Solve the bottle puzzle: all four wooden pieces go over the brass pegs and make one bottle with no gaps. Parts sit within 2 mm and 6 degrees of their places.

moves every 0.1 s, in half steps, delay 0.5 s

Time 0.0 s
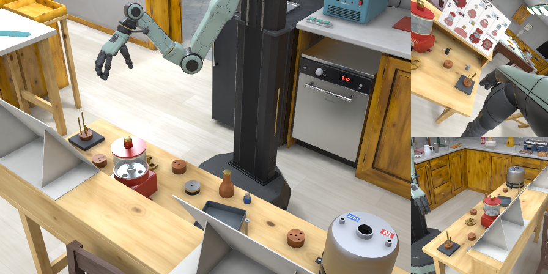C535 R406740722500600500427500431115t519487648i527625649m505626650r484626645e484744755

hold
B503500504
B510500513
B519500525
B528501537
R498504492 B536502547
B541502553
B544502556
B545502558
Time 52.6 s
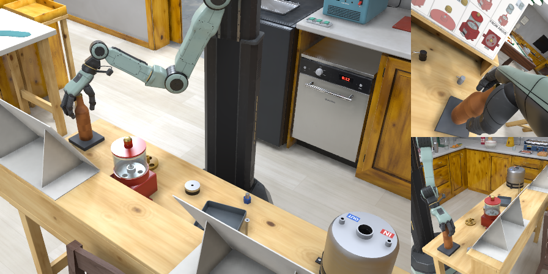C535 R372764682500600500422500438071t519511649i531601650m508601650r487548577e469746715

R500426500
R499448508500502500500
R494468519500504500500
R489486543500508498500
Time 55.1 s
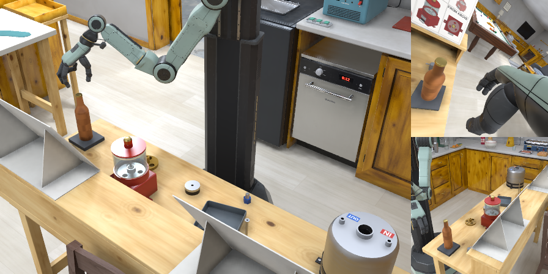C535 R363749716500600500411500455071t519511649i531601650m508601650r487548579e458740726

done
